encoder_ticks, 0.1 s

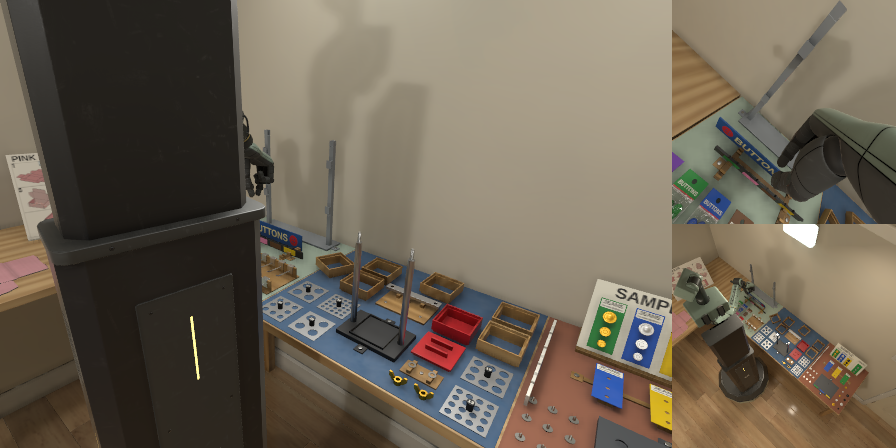R joints 50 18 93 -17 -84 22, 423 -469 195, -10 9 -99, 24 -96 -11, 1, tips 20 41 149, 21 71 150, 8 52 90, -13 48 80. Torso joints 777. Base. Camera -619 156 552, 67 -65 -36, -68 -73 4
2614,2248,3104,1859,1091,2304,1,20,41,149,21,71,150,8,52,90,-13,48,80,777,0,0,2048

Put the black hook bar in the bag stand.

2629,2203,3066,1819,1206,2398,1,20,41,149,21,71,150,8,52,91,-13,48,81,777,0,0,2048
